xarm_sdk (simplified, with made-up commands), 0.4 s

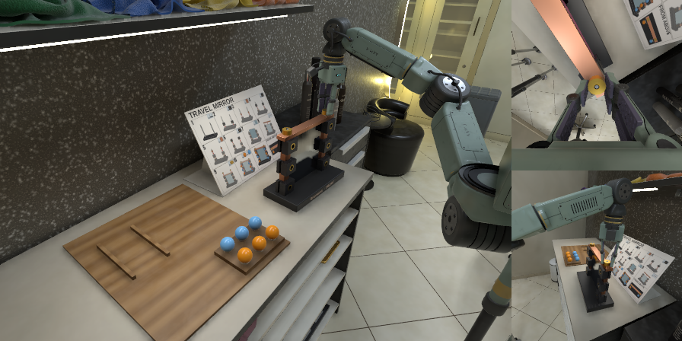R 717 -301 259, 1 0 -100, 81 -59 0, 27. Base. Camera 295 705 625, 50 -71 -50, -81 -59 1
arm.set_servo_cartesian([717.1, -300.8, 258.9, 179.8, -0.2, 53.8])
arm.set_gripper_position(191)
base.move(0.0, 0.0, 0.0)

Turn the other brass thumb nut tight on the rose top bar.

arm.set_servo_cartesian([718.0, -300.1, 257.8, 179.9, 0.0, 2.6])
arm.set_gripper_position(88)
base.move(0.1, 0.0, 0.0)
